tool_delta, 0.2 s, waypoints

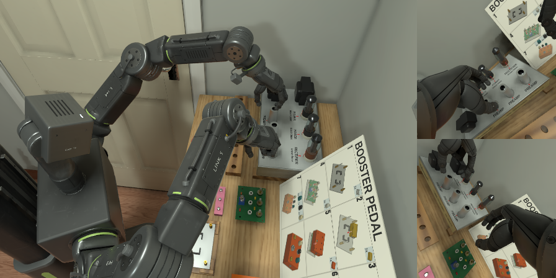R 105 612 445, 0 100 0, 96 0 29, 30, tips 13 18 105, 20 60 105, 5 60 105, -8 34 55, -18 33 50. L 150 619 619, -1 100 -3, -98 0 20, 38, tips 13 -14 104, 20 -65 105, 5 -64 105, -8 -34 53, -18 -33 48. Base. Camera 809, -3 78 62, 100 4 0

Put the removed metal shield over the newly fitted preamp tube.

R500500500500501500501t500500500r500500500l500500500 L483534477501497502499t500500500i500500500m500500500r500500502l500500501 B500500500
